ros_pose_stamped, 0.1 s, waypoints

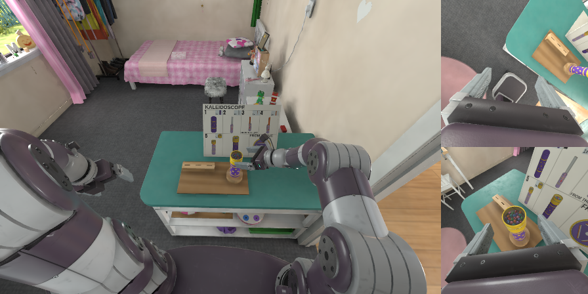R 523 -54 942, 42 72 -56, 87 -50 1, 94. L 280 370 1059, 30 -1 -95, 47 -87 16, 94. Base. Camera 20 8 1554, 67 6 -74, 9 -100 0
right_pose: {position: {x: 0.5228, y: -0.0537, z: 0.9421}, orientation: {x: -0.763, y: -0.444, z: -0.409, w: 0.231}}
right_gripper: {position: 0.0940}
left_pose: {position: {x: 0.2803, y: 0.3701, z: 1.0595}, orientation: {x: 0.955, y: 0.255, z: 0.147, w: 0.045}}
left_gripper: {position: 0.0940}
base: {forward: 0.0000, left: 0.0000, turn_left: 0.000}

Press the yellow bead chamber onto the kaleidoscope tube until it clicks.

right_pose: {position: {x: 0.4966, y: -0.1006, z: 0.9786}, orientation: {x: -0.764, y: -0.443, z: -0.409, w: 0.230}}
left_pose: {position: {x: 0.2801, y: 0.3701, z: 1.0596}, orientation: {x: 0.955, y: 0.255, z: 0.148, w: 0.044}}
base: {forward: 0.0009, left: -0.0004, turn_left: 0.001}
